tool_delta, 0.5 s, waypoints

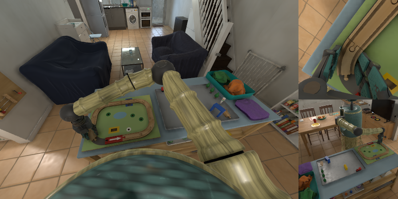R -377 626 278, 0 100 -1, 84 1 54, 43. Base. Camera 661, 0 73 68, 100 0 0

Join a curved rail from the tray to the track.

R500500500500500500513 B500500500
